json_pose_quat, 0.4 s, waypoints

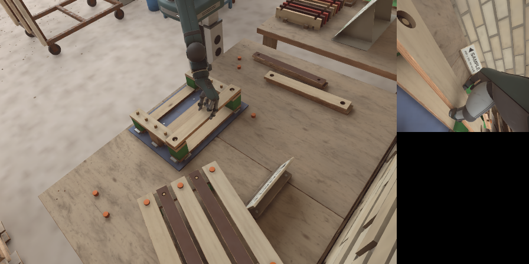R 521 634 968, 44 -2 -90, 10 100 2, 33, tips 16 14 124, 15 80 126, 7 45 63. Base. Camera 999 1184 1738, -39 -50 -77, -69 71 -12
{"arm": {"position": [0.521, 0.634, 0.968], "rotation": [0.229, 0.050, 0.972, 0.001], "gripper": 0.033, "thumb": [0.016, 0.014, 0.124], "index": [0.015, 0.080, 0.126], "middle": [0.007, 0.045, 0.063]}, "base": [0.000, 0.000, 0.000]}

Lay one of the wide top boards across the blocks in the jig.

{"arm": {"position": [0.521, 0.634, 0.963], "rotation": [0.234, 0.049, 0.971, 0.007], "gripper": 0.018, "thumb": [0.016, 0.031, 0.121], "index": [0.017, 0.063, 0.123]}}
